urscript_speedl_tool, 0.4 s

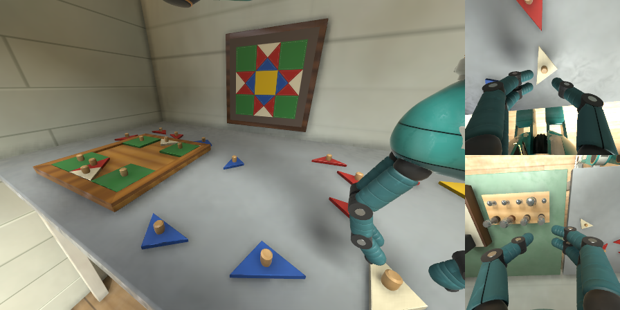R 606 -89 -86, 0 100 -1, -90 0 44, 28, tips 0 -23 145, 12 22 147, -12 22 147. L 164 143 93, 0 100 1, 80 0 -60, 29, tips 0 24 146, 12 -22 147, -12 -23 147. Base. Camera 208, 0 41 91, 100 0 0

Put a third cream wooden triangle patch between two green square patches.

speedl(in_tool([0.000, 0.000, 0.000, 0.00, 0.00, 0.00]), a=5) # right
rq_move(197) # right
set_thumb([0.000, 0.000, 0.000]) # right
set_index([0.000, 0.000, 0.000]) # right
set_middle([0.000, 0.000, 0.000]) # right
speedl(in_tool([-0.003, 0.008, 0.002, 0.02, 0.00, 0.04]), a=5) # left
rq_move(195) # left
set_thumb([0.000, 0.000, 0.000]) # left
set_index([0.000, 0.000, 0.000]) # left
set_middle([0.000, 0.000, 0.000]) # left
set_base([0.000, 0.000, 0.000])
